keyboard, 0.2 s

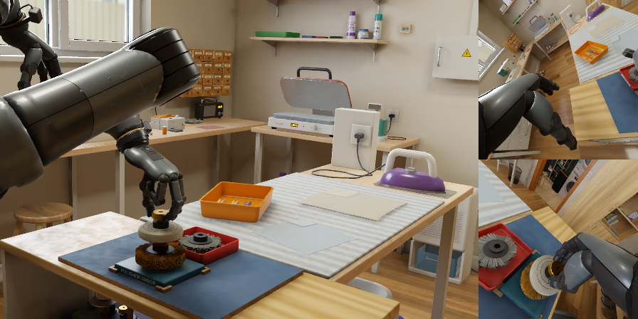R -140 314 1021, -1 100 -1, 88 0 -48, 28, tips 16 23 123, 25 68 124, 6 67 124, -14 42 57. L -419 98 1144, 0 100 0, -30 0 -95, 96, tips 17 13 122, 29 -106 123, 6 -107 125, -18 -107 121. Camera 1291, 1 19 98, 100 -4 0

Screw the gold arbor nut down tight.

R> r1 e9 thumb -2 -10 2 index 1 5 1 middle 0 6 1 ring 0 -1 0
